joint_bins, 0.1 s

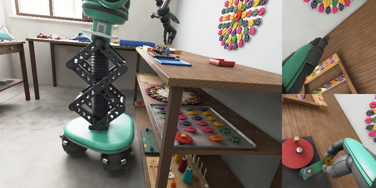R joints 110 22 -110 115 58 -51 68, 426 89 899, 1 1 -100, 75 66 1, 19, tips 15 30 124, 23 64 125, 6 65 125, -10 43 56, -22 42 51. L joints 18 126 -13 116 110 -40 21, 471 392 1053, 0 0 -100, -100 0 0, 29, tips 56 -104 74, 27 -143 97, 5 -153 102, -18 -145 97, -39 -121 88. Torso joints 230. Base. Camera 144 -1160 916, 10 94 -31, 99 -7 9

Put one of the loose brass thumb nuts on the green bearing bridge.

128 128 128 128 128 128 128 11 128 128 128 128 128 128 128 128 128 128 128 128 128 128 128 128 128 128 128 128 128 128 79 128 128 128 128 128 128 128 128 128 128 128 128 128 128 128 128 128 128 128
